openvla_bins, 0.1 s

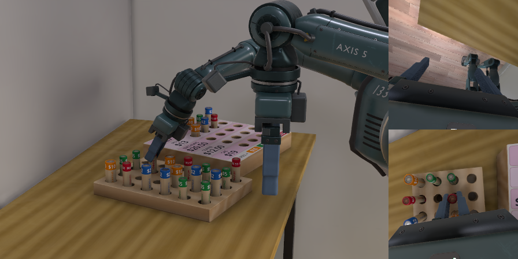R -102 61 1584, -45 79 42, 38 -26 89, 18. L 109 59 927, 0 96 28, 13 -28 95, 110. Base. Camera 583, 0 -96 -28

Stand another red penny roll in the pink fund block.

128 114 125 128 128 128 1 128 128 128 128 128 128 255 128 128 128
